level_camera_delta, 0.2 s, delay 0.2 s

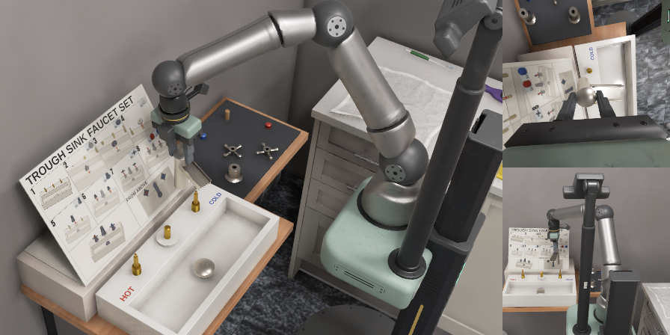R -87 1099 1187, 10 99 4, 81 -5 -59, 38. Camera 1382, 5 69 72, 100 -7 0

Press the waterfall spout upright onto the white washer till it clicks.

R478503413498473498491
